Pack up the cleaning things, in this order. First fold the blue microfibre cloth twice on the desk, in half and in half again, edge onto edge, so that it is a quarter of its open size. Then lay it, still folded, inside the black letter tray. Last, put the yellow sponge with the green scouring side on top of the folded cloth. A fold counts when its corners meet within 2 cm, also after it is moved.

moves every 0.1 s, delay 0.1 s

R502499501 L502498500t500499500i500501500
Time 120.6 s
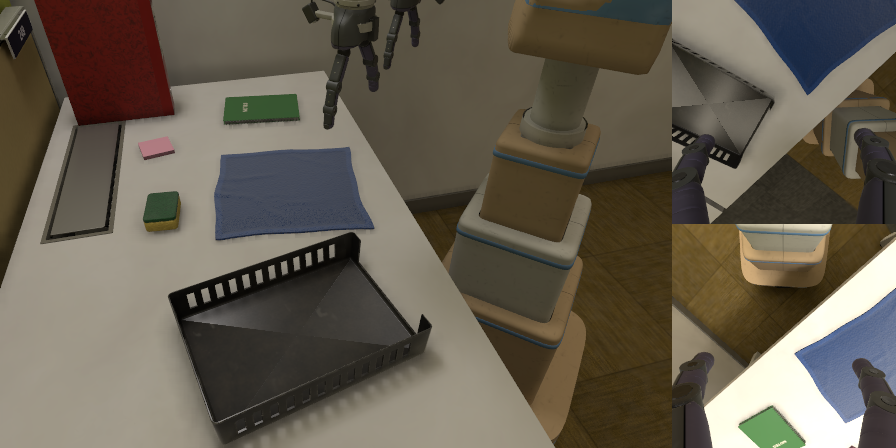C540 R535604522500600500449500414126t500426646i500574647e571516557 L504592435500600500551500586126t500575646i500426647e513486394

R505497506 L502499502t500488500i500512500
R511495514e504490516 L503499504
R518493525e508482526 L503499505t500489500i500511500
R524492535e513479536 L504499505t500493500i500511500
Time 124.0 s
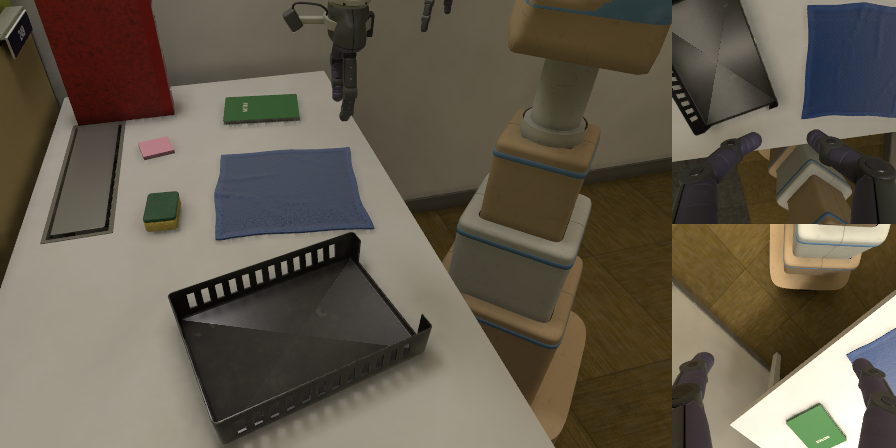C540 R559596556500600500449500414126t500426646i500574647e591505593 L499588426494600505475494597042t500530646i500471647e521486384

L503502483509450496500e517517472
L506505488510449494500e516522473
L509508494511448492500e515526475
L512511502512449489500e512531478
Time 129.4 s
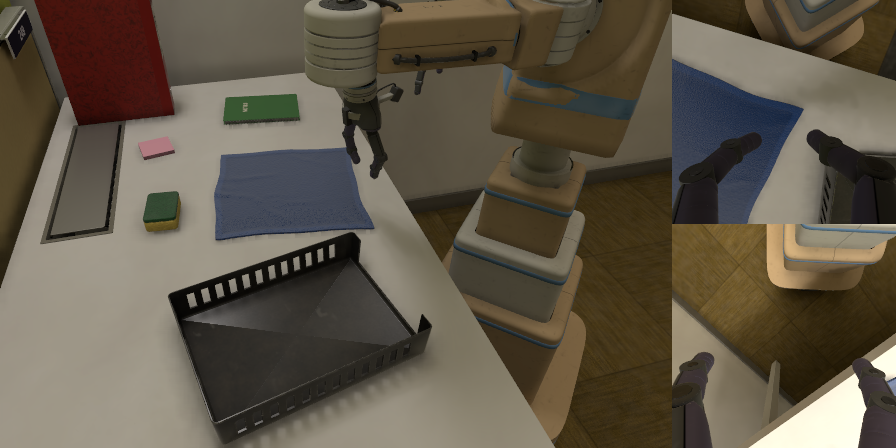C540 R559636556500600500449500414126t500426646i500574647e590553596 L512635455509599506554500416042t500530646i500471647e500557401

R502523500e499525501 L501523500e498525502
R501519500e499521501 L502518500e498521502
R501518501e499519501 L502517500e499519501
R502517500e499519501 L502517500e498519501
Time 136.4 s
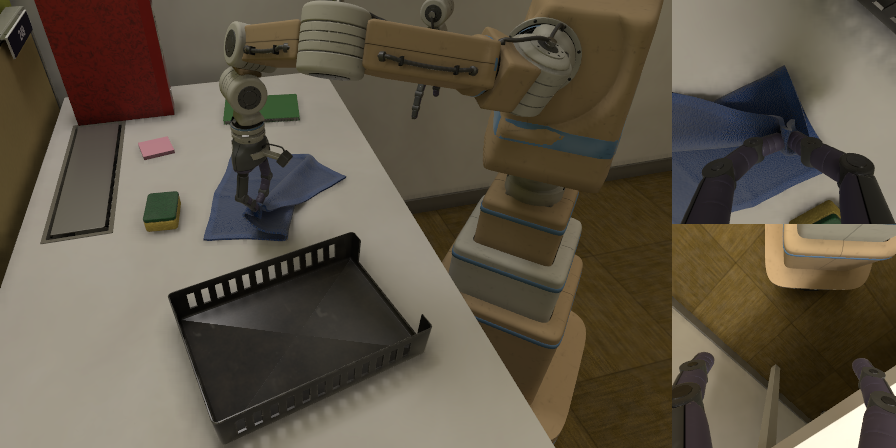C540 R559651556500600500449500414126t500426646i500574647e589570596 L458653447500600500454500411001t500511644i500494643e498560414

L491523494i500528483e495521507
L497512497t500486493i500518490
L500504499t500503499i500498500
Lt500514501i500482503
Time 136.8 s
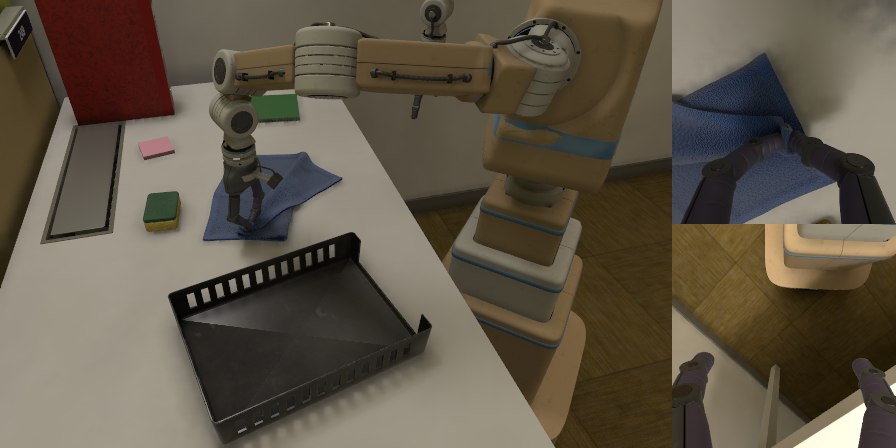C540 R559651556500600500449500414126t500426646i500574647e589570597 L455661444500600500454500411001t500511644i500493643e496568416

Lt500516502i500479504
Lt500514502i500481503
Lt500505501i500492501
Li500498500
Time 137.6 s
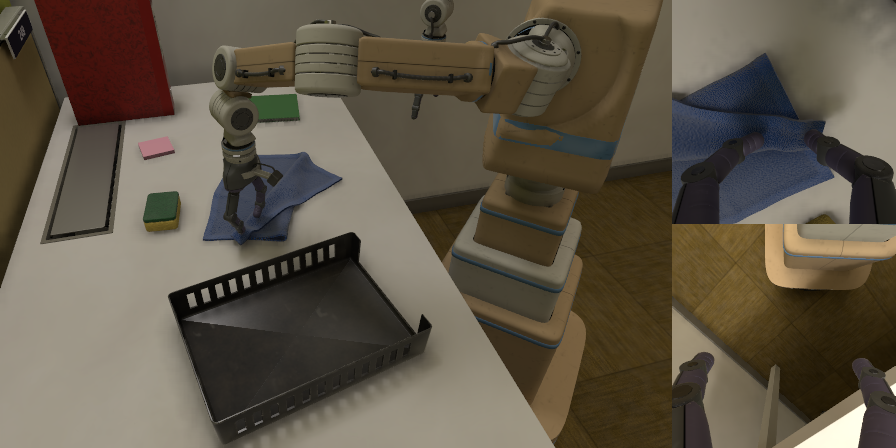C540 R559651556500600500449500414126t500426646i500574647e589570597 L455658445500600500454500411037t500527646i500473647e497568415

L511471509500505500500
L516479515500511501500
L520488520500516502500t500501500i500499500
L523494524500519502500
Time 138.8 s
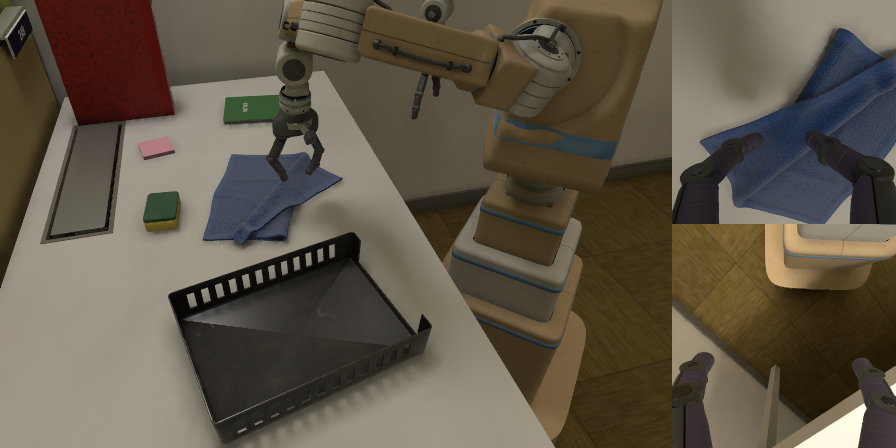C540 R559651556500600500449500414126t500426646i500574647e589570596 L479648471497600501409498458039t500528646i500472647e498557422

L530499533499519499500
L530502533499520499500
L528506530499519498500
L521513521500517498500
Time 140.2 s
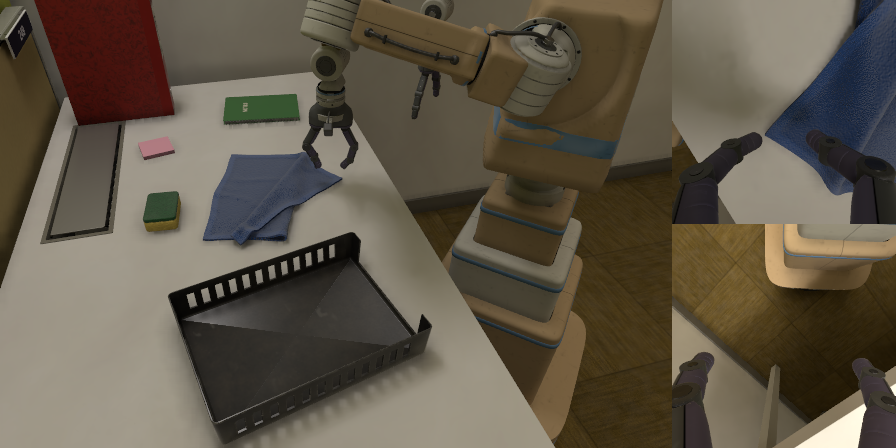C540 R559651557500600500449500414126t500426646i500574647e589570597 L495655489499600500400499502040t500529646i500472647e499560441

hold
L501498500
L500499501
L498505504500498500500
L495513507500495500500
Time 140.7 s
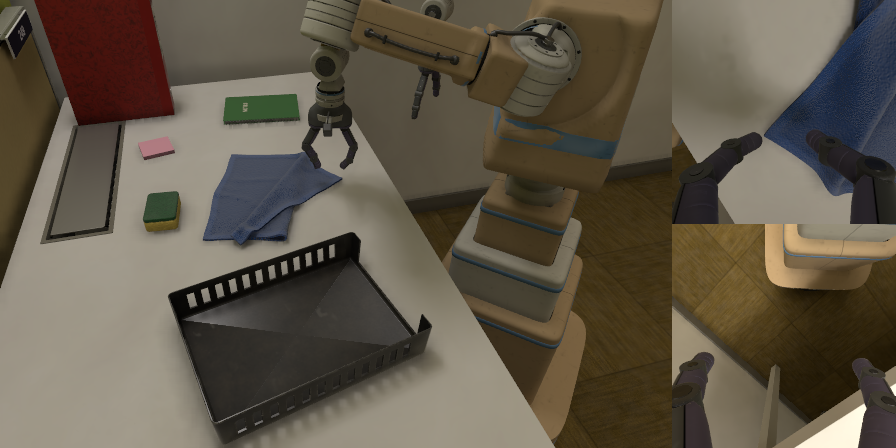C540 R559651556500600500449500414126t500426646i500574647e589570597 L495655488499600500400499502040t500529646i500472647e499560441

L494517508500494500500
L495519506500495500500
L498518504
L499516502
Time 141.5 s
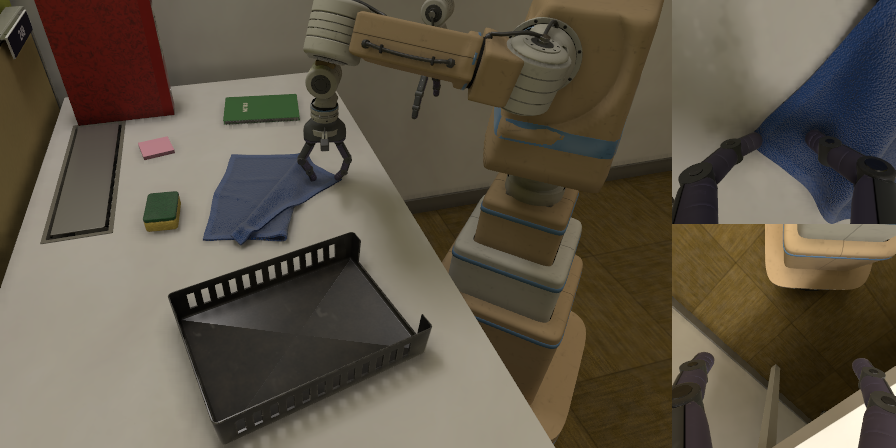C540 R559651556500600500449500414126t500426646i500574647e589570597 L492665492500600500400500495040t500528646i500472646e499568446

L497502499t500491498i500514497
L497502499t500482494i500528490
L498502498t500474490i500538483
L498500498t500478491i500530485
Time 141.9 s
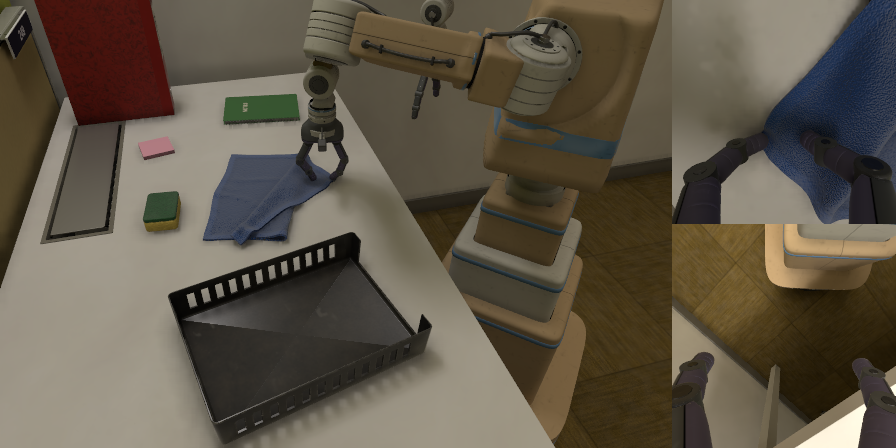C540 R559652557500600500449500414126t500426646i500574647e589570597 L491666492500600500400500495019t500519644i500483643e499568446

L498498499t500484494i500520491
L498498499t500486495i500518492
L499499500t500488496i500516494
Lt500492498i500511497
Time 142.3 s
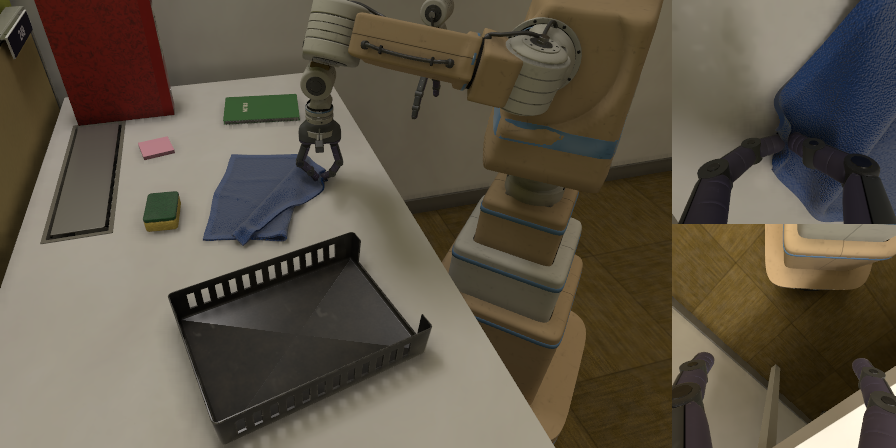C540 R559651557500600500449500414126t500426646i500574647e589570597 L490666492500600500400500495001t500511642i500493641e499568446

Lt500495499i500506499
Lt500494498i500507498
L501500499500499500500t500492497i500510496
Lt500489496i500514494
Lt500482491i500524487
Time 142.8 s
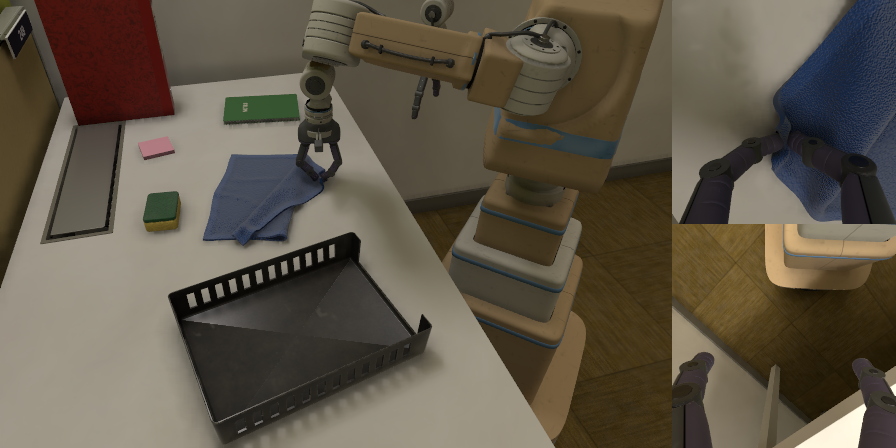C540 R559651557500600500449500414126t500426646i500574647e589570597 L489666492500600500400500495002t500511643i500492643e499568446

L500498499500501500500t500480489i500527484
L498490500500502500500t500479489i500528484
L494479502500504500500i500528483
L489468505500506500500
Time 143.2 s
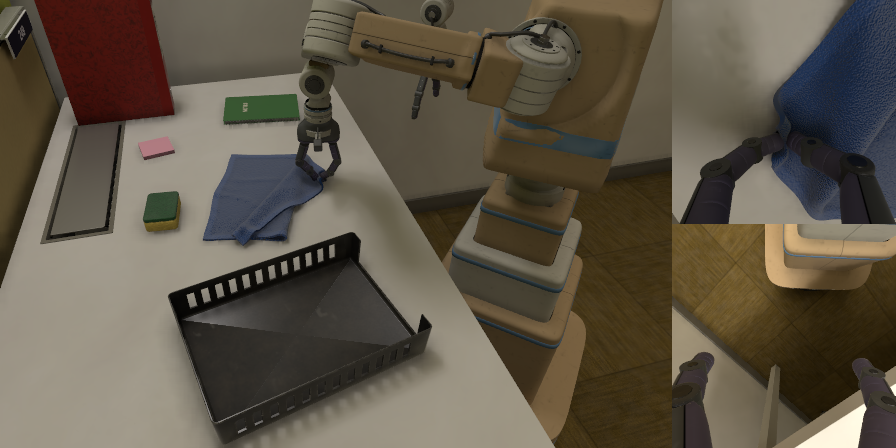C540 R559652557500600500449500414126t500426646i500574647e589570597 L489665492500600500400500495001t500510644i500493643e499567446

L485463506500508500500e507477508
L482465507501512502500i500529483
L481470507502515503500
L478476508502516504500t500479488
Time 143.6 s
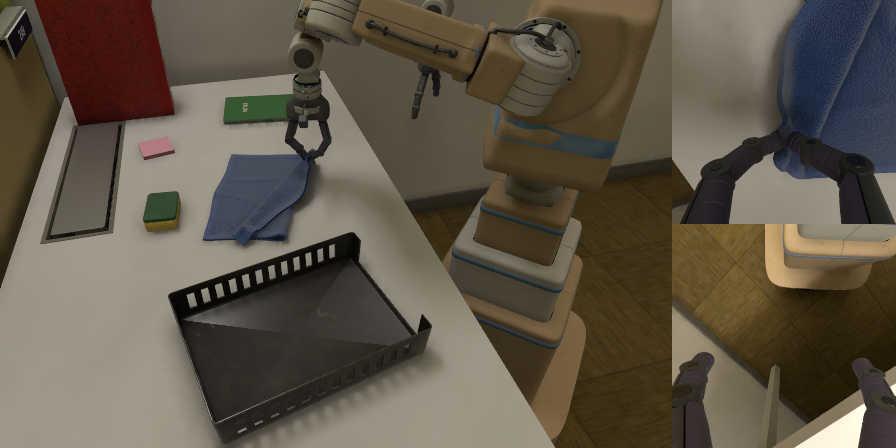C540 R559651557500600500449500414126t500426646i500574647e589570597 L482651494499600500400499507001t500510644i500493643e502559447

L475479509502516505500t500478488
L475484509502517506500
L478490508502516506500
L479496508502516507500e500508506
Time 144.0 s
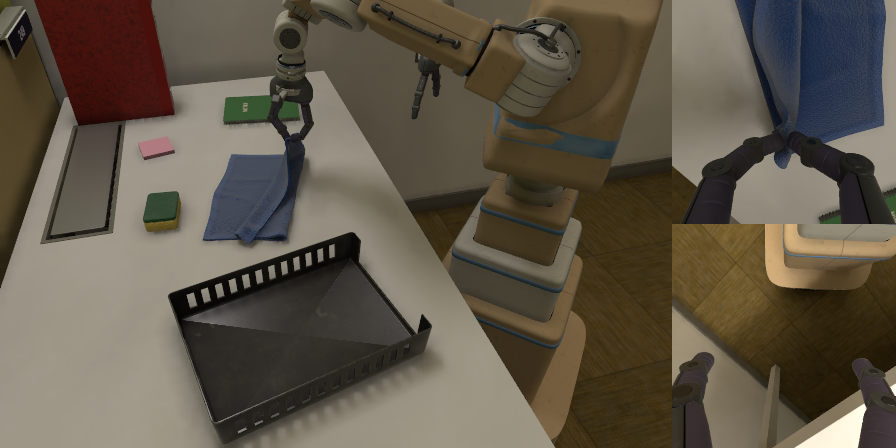C540 R559651557500600500449500414126t500426646i500574647e589570597 L472643498493600504405493530001t500510644i500493643e504554450

L479499508503516507500i500529482e498511504
L479503507502515508500e498512504
L479505507502515509500e498514505
L478510508502515509500e497518504
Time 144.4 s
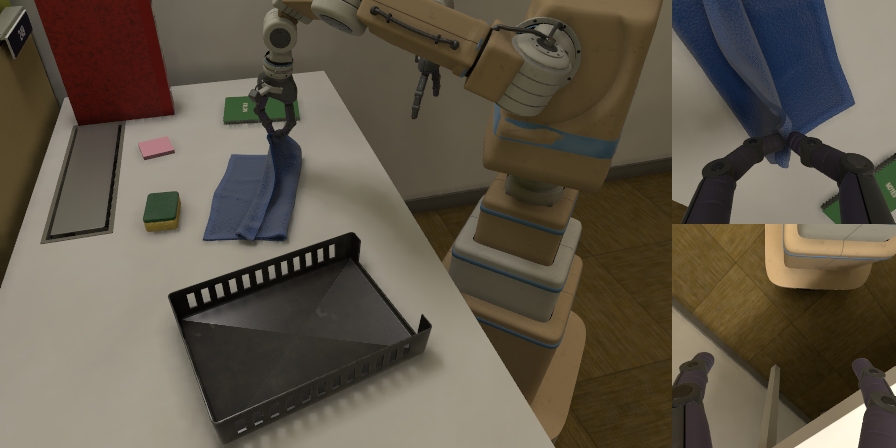C540 R559651557500600500449500414126t500426646i500574647e589570597 L463643502486599510415483550000t500510644i500493643e504557452

L476514508502515510500e498520506
L478516508502513509500e498520506
L482514507502511508500e499521505
L490508504501507506500
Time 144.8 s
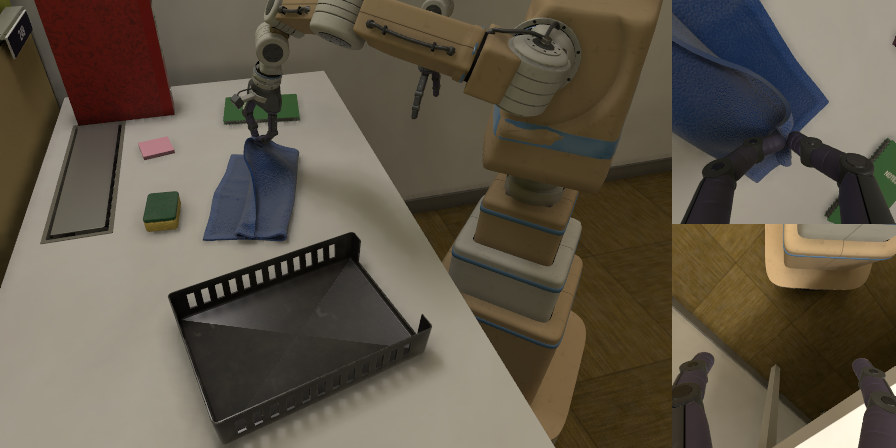C540 R559651557500600500449500414126t500426646i500574647e589570597 L453648506476596516430472566000t500510644i500493643e503564453

hold
hold
L501498499
hold
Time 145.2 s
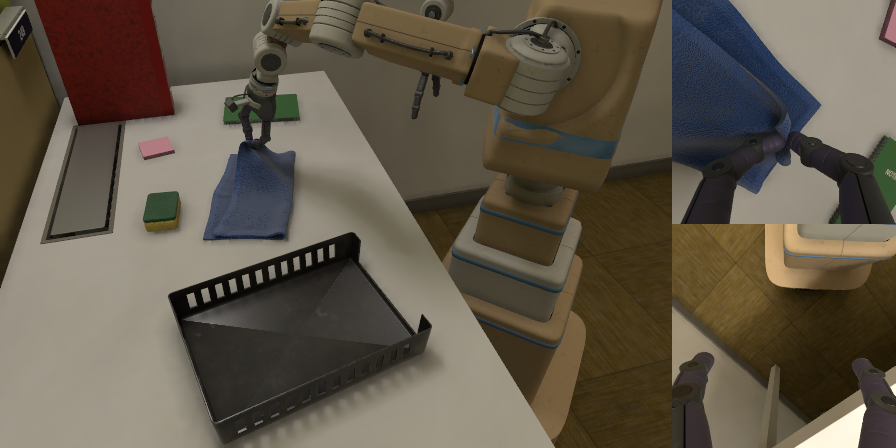C540 R559651557500600500449500414126t500426646i500574647e589570597 L450651507473595518436468570000t500510644i500494643e502567453

hold
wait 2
L502498499
L503498499
hold
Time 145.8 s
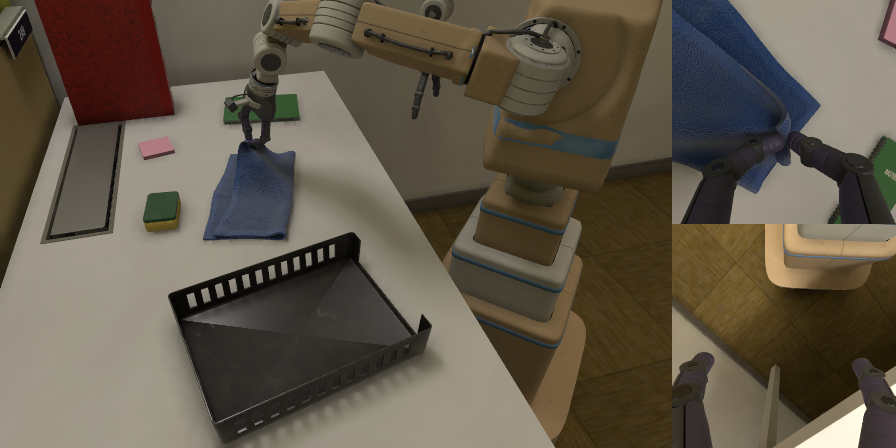C540 R559651557500600500449500414126t500426646i500574647e589570597 L450651507473594518436468570000t500510644i500494643e502567453

hold
hold
L496506502502500502500
L490514504504500505500
L487518505504500506500
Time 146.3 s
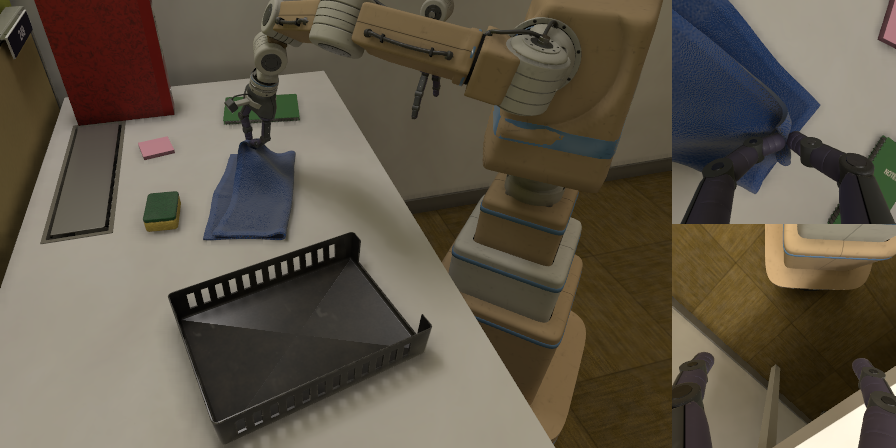C540 R559651557500600500449500414126t500426646i500574647e589570597 L449652508472594519436467569000t500510644i500494643e502568453

L488516505504500506500i500528483
L493510503t500485493i500519490
L498503500501500502500t500501499i500499499
Lt500512501i500485503
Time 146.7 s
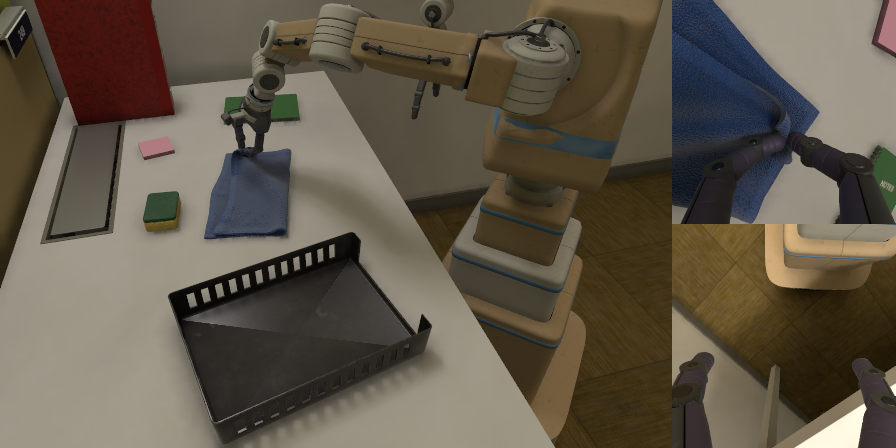C540 R559652557500600500449500414126t500426646i500574647e589570597 L444659510466591523439459568000t500511644i500494643e502574454

Lt500513501i500483503
Lt500512502i500484504
Lt500504501i500493502
hold
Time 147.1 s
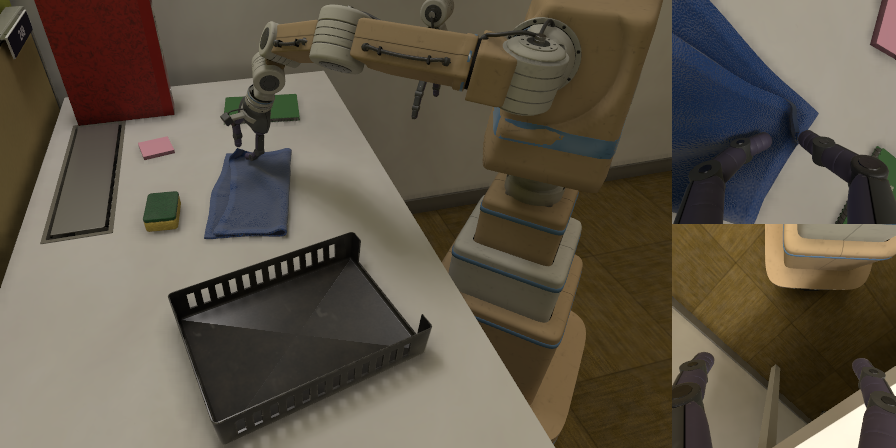C540 R559651557500600500449500414126t500426646i500574647e589570597 L444658510465591524439459568028t500523646i500479646e502574454

L500498500500500501500
L494497507503500504500
L487496514506500508500
L481495521509500512500
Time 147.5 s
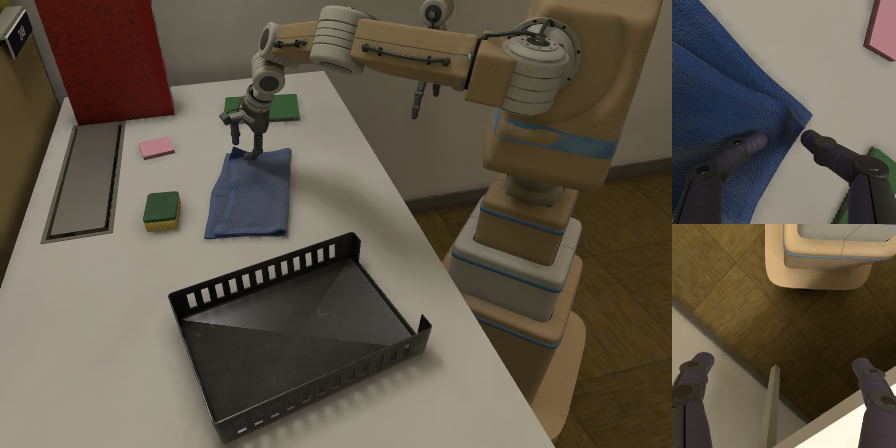C540 R559651557500600500449500414126t500426646i500574647e589570597 L441658512462589526440455566031t500524646i500476647e502574454

L479494524510501514500t500501500i500499500
L483490520509501513500
L490485511508500510500t500503500i500498500
L504477498505500506500t500502500e491491479
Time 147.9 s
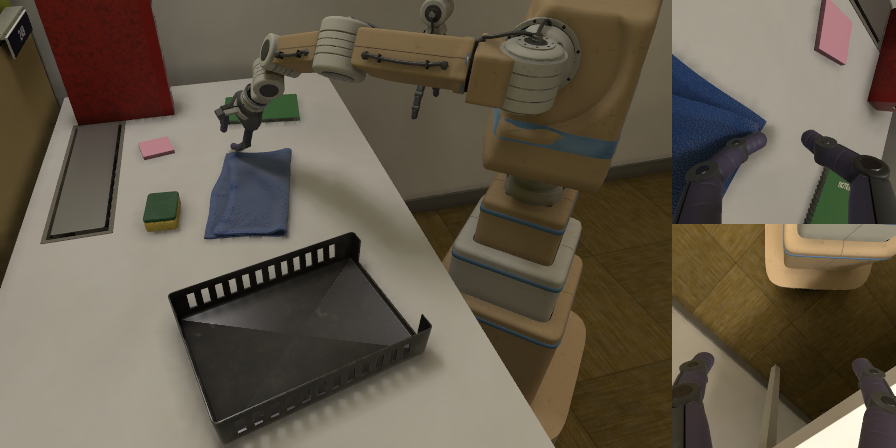C540 R559652557500600500449500414126t500426646i500574647e589570597 L433655521448577536450438560032t500525646i500476647e502579455

L515470488t500502500i500497500e490477470
L519470484e492476473
L516475486t500501500
L510486492
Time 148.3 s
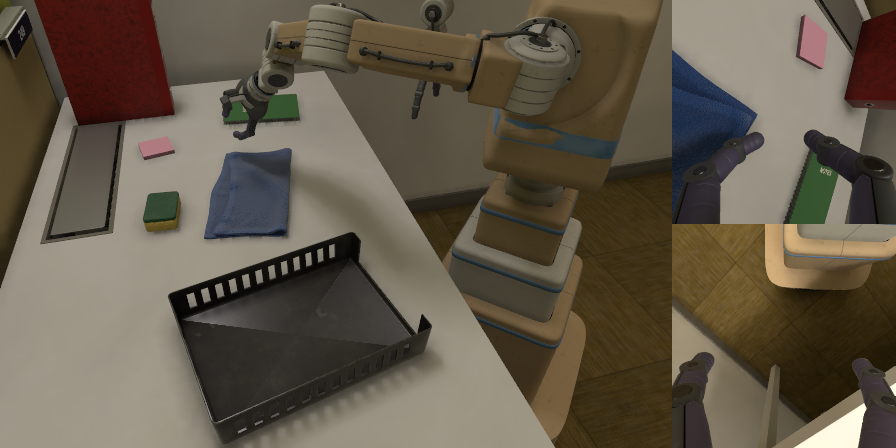C540 R559652556500600500449500414126t500426646i500574647e589570597 L438644517445574539452434558037t500527646i500473647e499571445

L504493497i500500499
hold
hold
L502499490495502497500
L502499479491505495500
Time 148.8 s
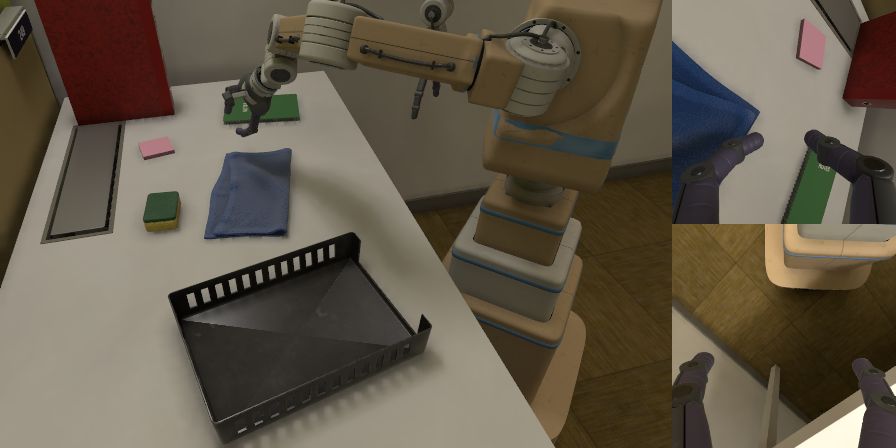C540 R559651557500600500449500414126t500426646i500574647e589570597 L439642516446574539452434558038t500527646i500473646e498568441

L502499472488507493500
L502500469487507492500
L502499468486507491500
L502499468485508491500
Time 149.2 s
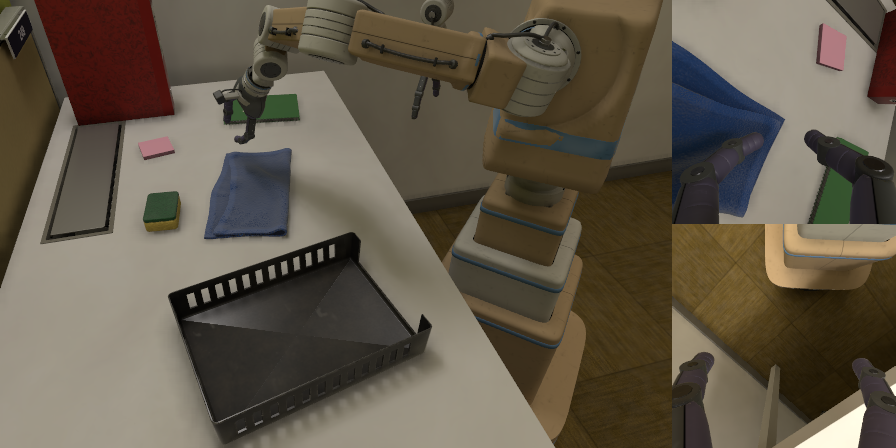C540 R559651556500600500449500414126t500426646i500574647e589570597 L440643506455584531452448571038t500527646i500473646e498564440

L502499468486508492500
L502499467486508493500
L503500462488510493500e499503499
L503500457490512494500e496506487
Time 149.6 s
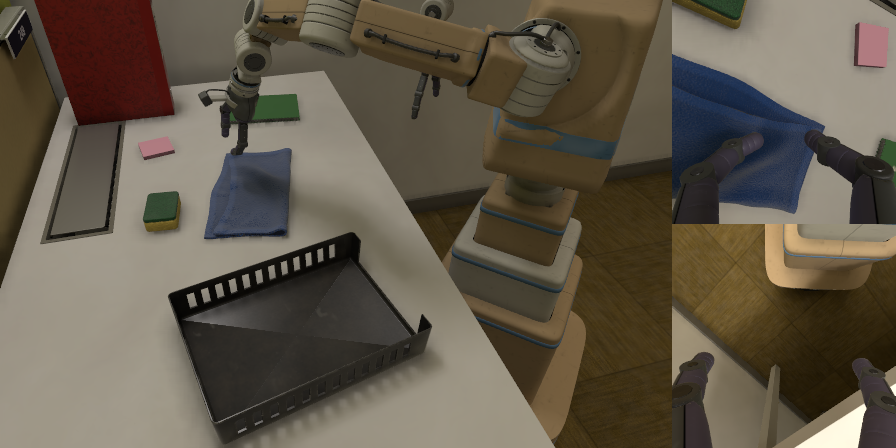C540 R559651556500600500449500414126t500426646i500574647e589570597 L440644492468593517457469585038t500527646i500473646e499561441

L503503452491513495500e496504482
L504504450491514495500t500499500e497503482
L504506450491514495500i500501500e497506482
L504509451492514495500e497508482
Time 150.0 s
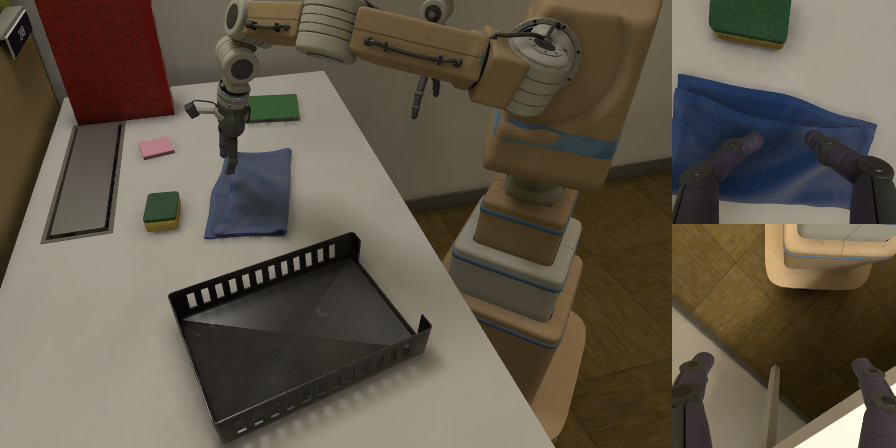C540 R559651556500600500449500414126t500426646i500574647e589570597 L441645473478597509472484595038t500527646i500473646e497562432

L504514451492514496500e498509483
L504516453493514496500e498511484
L504514461494512497500e499511489
L503509471496508497500e498509494
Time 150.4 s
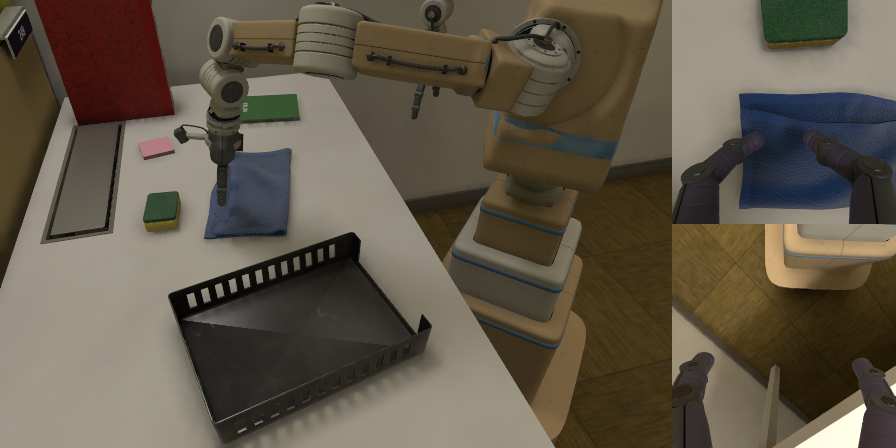C540 R559652556500600500449500414126t500426646i500574647e589570597 L441651453485599503491496599036t500527646i500474646e496565423

L503504485498504499500
L502501495499502500500
hold
hold
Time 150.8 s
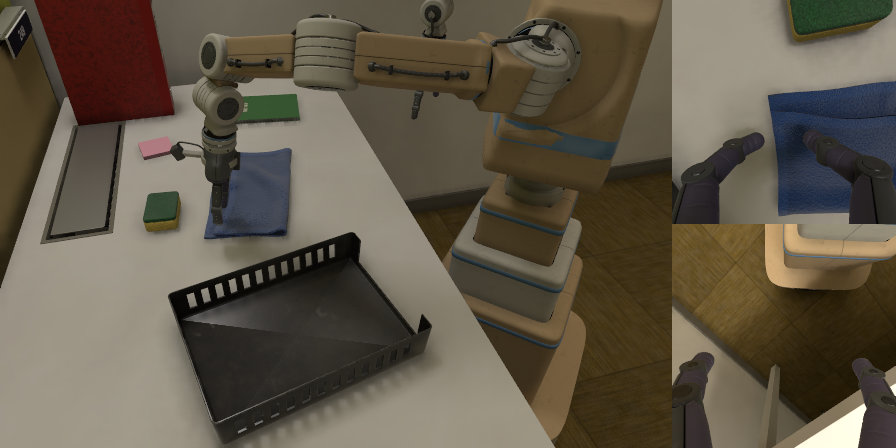C540 R559651556500600500449500414126t500426646i500574647e589570597 L441654445487599500499500600036t500527646i500474646e496567420

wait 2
L502498501
hold
L502498501
hold
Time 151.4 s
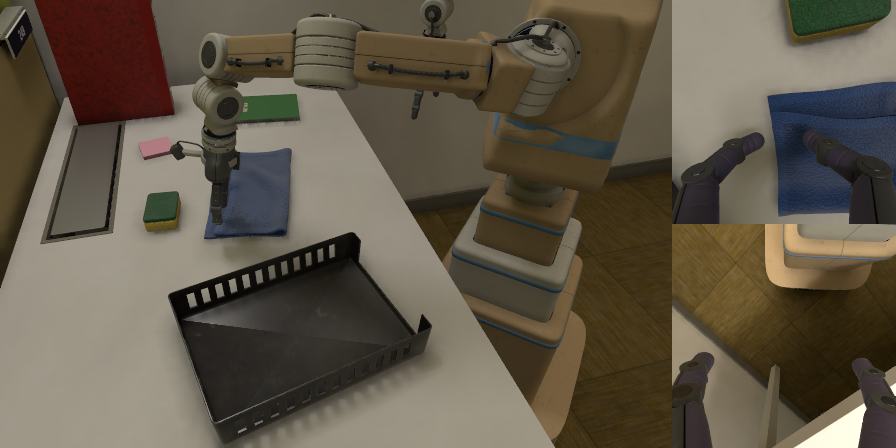C540 R559651556500600500449500414126t500426646i500574647e589570597 L441654445487599500499500600036t500527646i500474646e496567420

hold
L503509500503499501500
L504519500505499502500
L504523499
L503520500502500501500
